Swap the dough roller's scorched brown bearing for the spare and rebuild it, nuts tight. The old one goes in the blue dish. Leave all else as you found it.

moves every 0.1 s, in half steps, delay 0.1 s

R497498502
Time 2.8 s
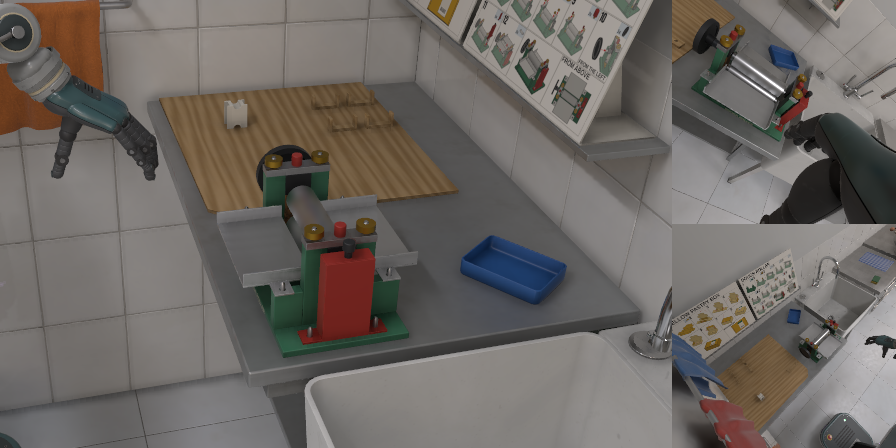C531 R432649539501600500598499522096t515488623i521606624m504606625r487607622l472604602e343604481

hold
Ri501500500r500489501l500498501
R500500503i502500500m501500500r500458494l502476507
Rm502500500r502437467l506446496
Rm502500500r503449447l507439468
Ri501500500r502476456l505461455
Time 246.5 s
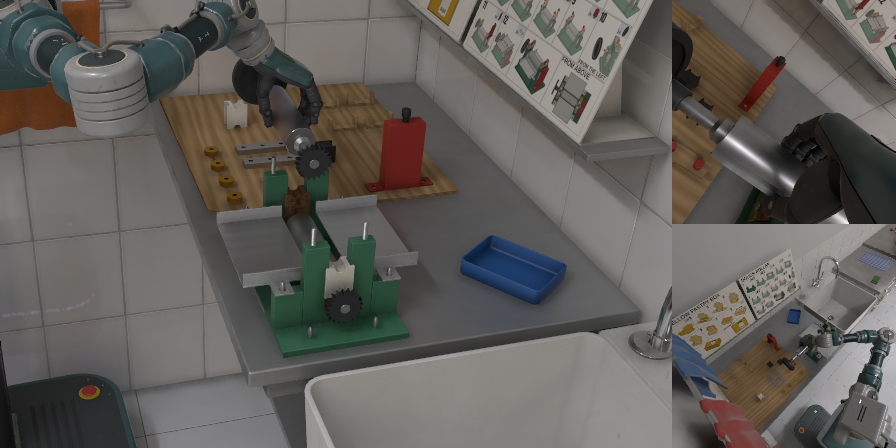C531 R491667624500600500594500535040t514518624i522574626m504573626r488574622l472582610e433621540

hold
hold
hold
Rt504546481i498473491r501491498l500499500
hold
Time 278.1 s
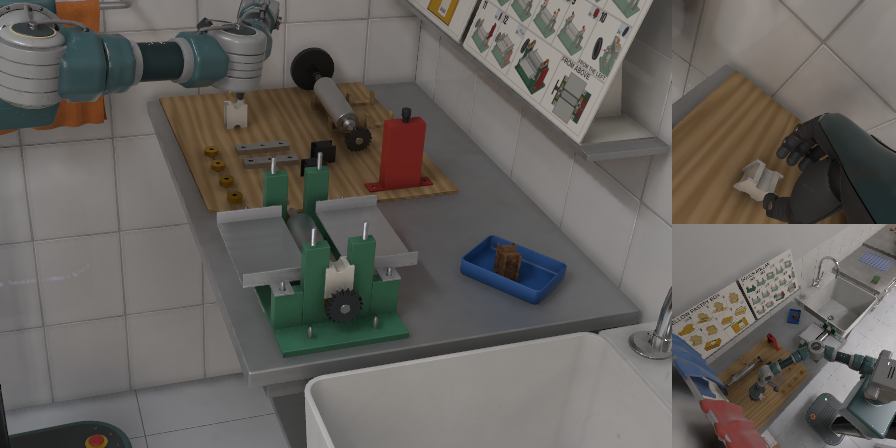C531 R462697725500600500468500595039t515520624i521574625m504574625r488574621l472577609e467640621

R505498468 B501516500
R507500467 B501517500
R509500465e519496470 B502517500
R510500464e519494470 B502517501
R509498465 B501517501
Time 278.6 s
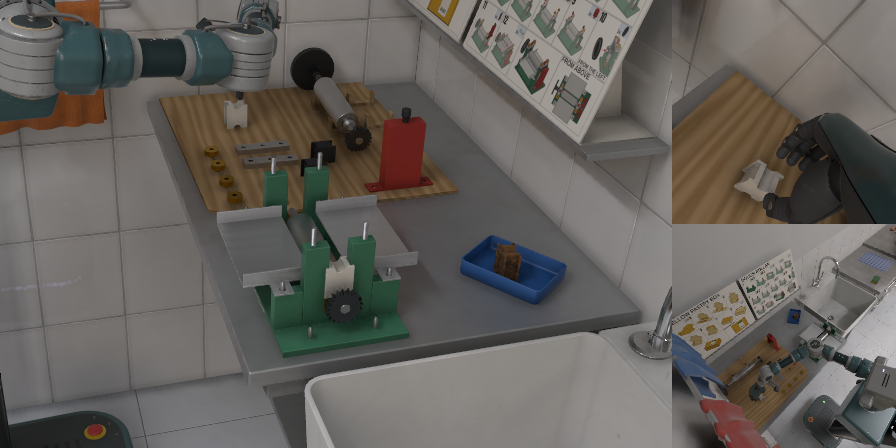C531 R462697725501600500468500595039t515519624i521574625m504574625r488574621l472577609e471640621

R507500464 B501518500
R507498464 B501518500
R507500464 B502518500
R510500464 B501518501
R510500464 B501518500
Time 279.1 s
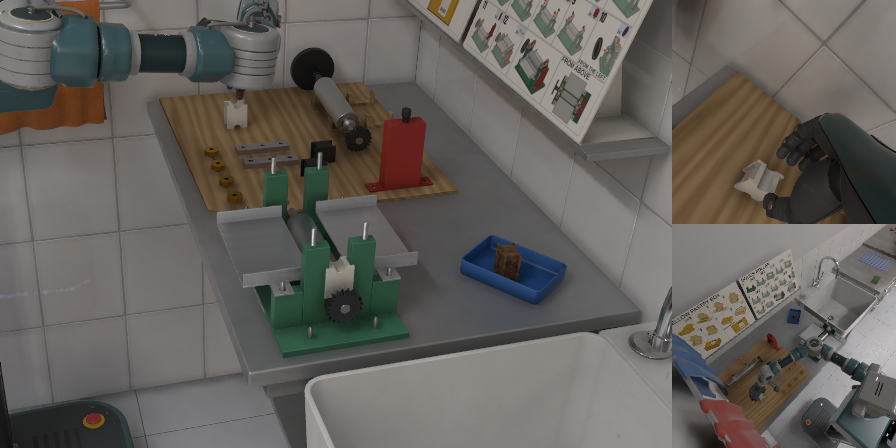C531 R462697725501600500468500595039t515520624i521574625m504574625r488574621l472577609e473639621

R509500465 B501517500
R506498465 B502517500
R507500467e511492471 B501517501
R508500468e509494470 B501517501
R507500469e508500471 B501516500
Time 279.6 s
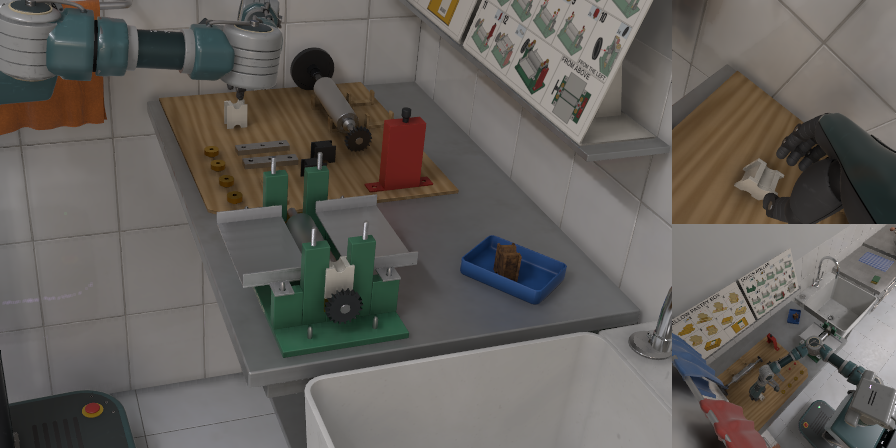C531 R462697724500600500467500595039t515519624i521574625m504574625r488574621l472577609e474639621

R505498471e508500474 B501515500
R506500472 B501514500
R505498474 B501513501
R506498475 B501512500
R506500478 B501512500
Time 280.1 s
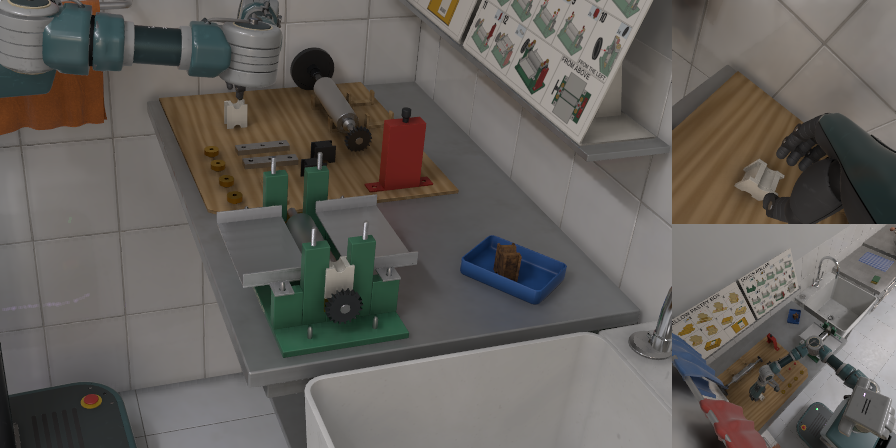C531 R462697724501600500467500594039t515520624i521574625m504574625r488574621l472577609e474638621

R504500479 B501511500
R502500483 B501510500
R502500486 B501508500
R502500486 B501507500
R501500489 B500506501
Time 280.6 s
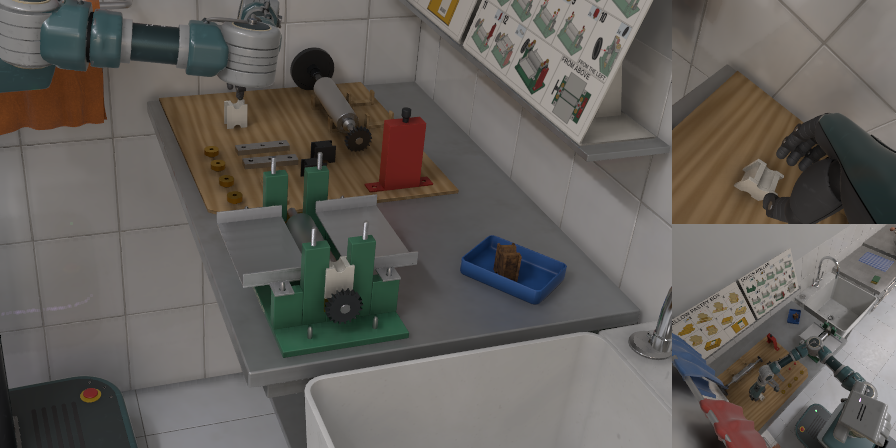C531 R463697725501600500467500595039t515520624i521574625m504574625r488574621l472577609e473638621

R501500492 B500505500
R498498494
B500502500
hold
hold
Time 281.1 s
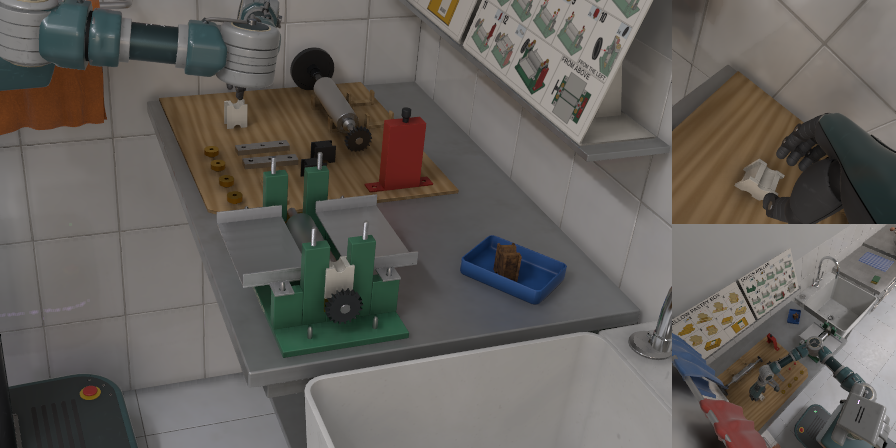C531 R462697724500600500467500594039t515520624i521574625m504574625r488574621l472577609e473638621

hold
hold
R498512504500502500500
R497526510500504500500
R496538508
R496542505
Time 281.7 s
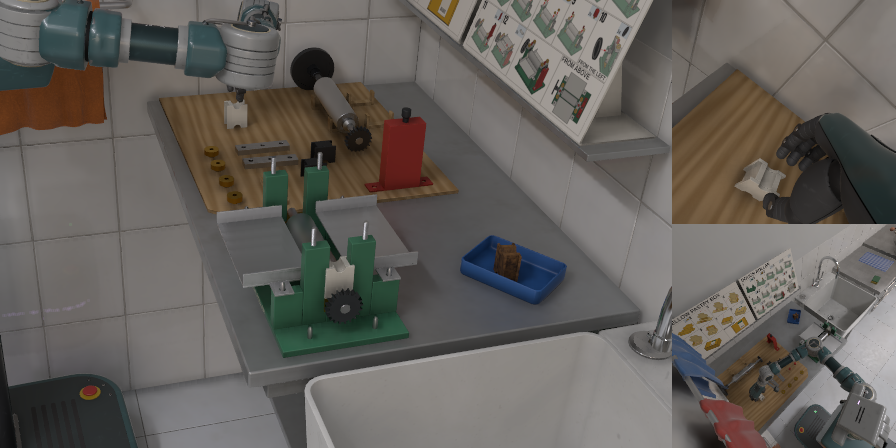C531 R463699725500600500468500595039t515520624i521574625m504574625r488574621l472577609e472640622

R498540501
R497536500
R497520500
hold
hold
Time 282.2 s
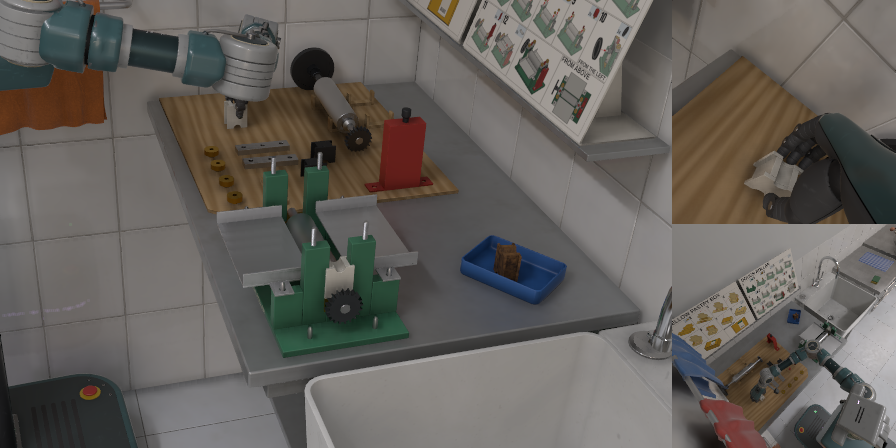C531 R462708726500600500469500595039t515520624i521574625m504574625r488574621l472577609e471645623

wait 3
R497500502
hold
hold
R498500501
hold
Rt500503500i500497500m500497500r500498500l500498500
Rt500505500i500495500m500495500r500496500l500496500
Ri500495500m500495500
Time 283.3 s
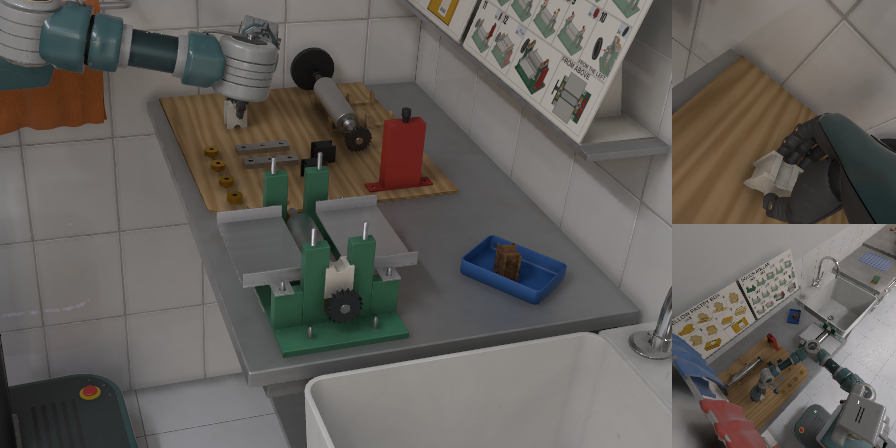C531 R463708726500600500469500595039t515520624i521574625m504574625r488574621l472577609e471645623

Rt500504500i500495500m500495500r500496500l501496500
Rt500504500i500496500m500496500r500496500l501495500
Rt500501500i500499500m500499500r500496501l500495500
Rt501507498i500496499m500499499r500494500l500493500
Rt501514496i500493498m500497498r500495500
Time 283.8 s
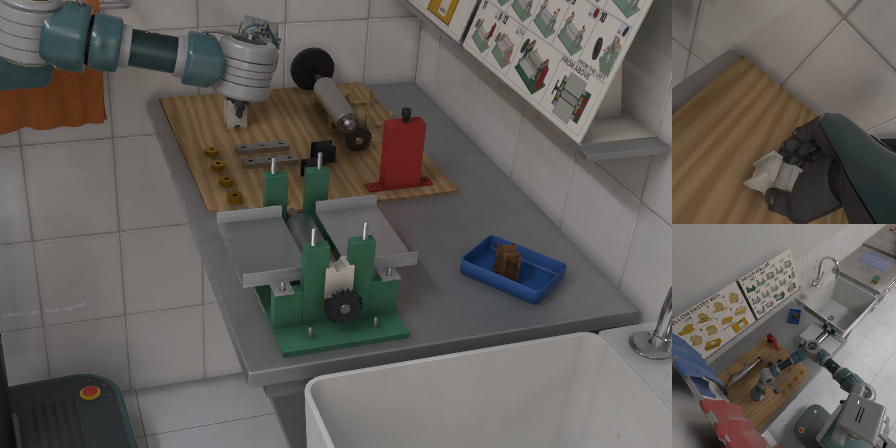C531 R463708726500600500469500595027t515525625i521567626m504567626r488568621l473570610e471645623

R498496501t501516496i500492498m500496499
R498486501t501515496i500491497m500494498
R497476500i499490497r500499500l500499500
R497470500r500499500e504478499
R497470500
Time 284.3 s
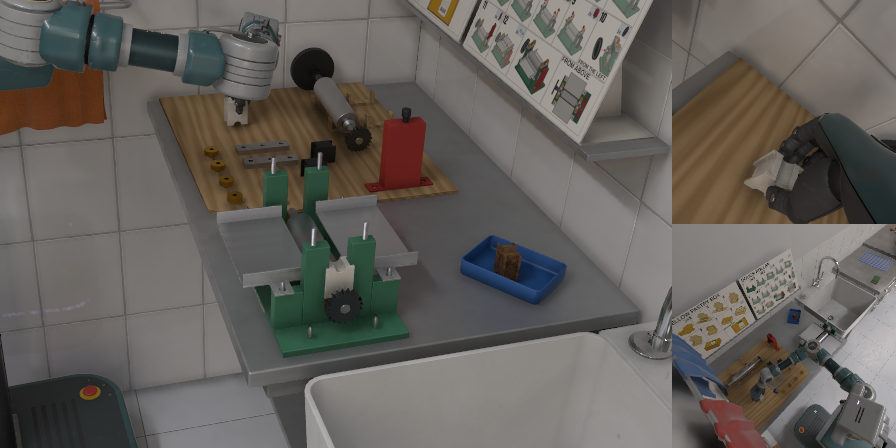C531 R463706726500600500469500595024t515527624i521567625m504567625r488563621l472565610e472644623

R497480502
R497492502
hold
hold
R502494480
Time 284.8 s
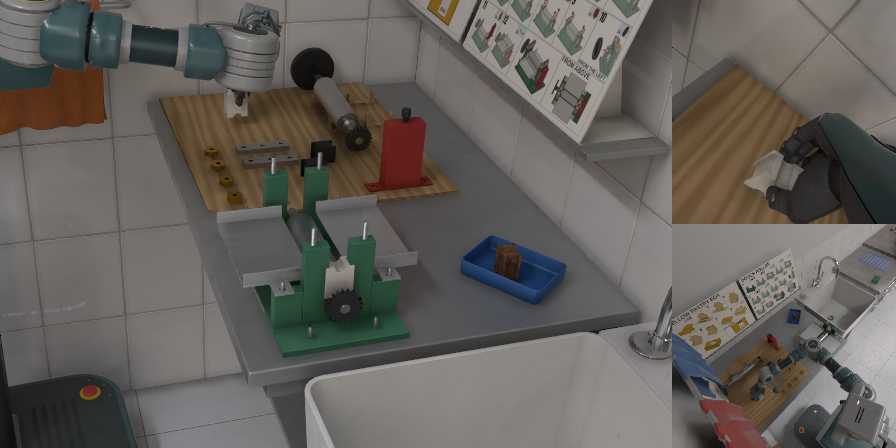C531 R463702726500600500469500595024t515527624i521567625m504567625r488562621l472564610e472641623

R510486457
R519476430
R524472410
R527468398e500480402
R527468395
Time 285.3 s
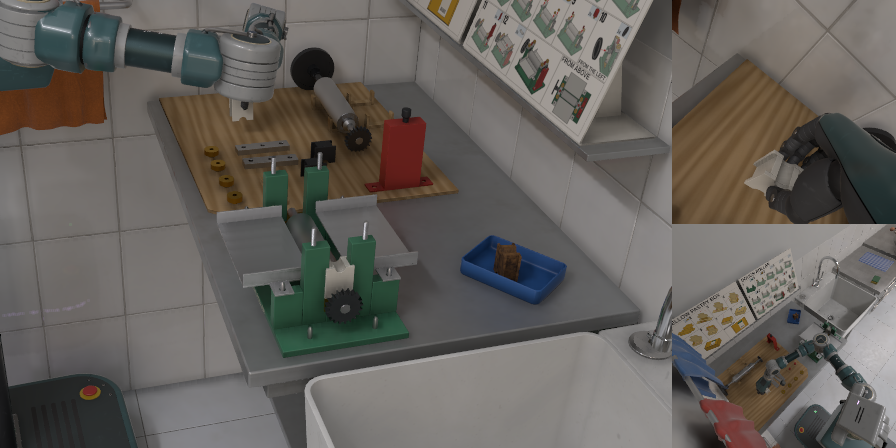C531 R467697710501600500469500595024t515527624i520567625m504567625r488562621l472564610e473639610

R526466396
R527468398
R529466397e475482406
R530468395
R529466397
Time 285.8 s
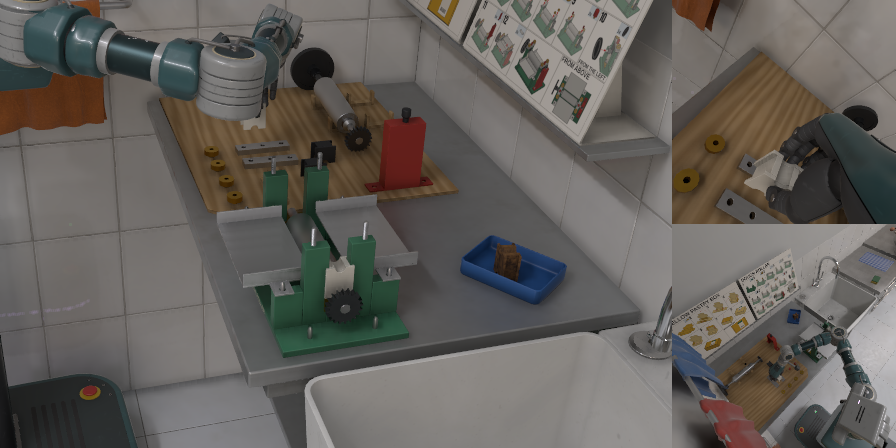C531 R475689683501600500469500595024t515527624i520567625m504567625r488562621l472564610e469635583

R529468397
R529466397
R529466397e455488429
R529468397498502501500e454486434
R529468397e453488440
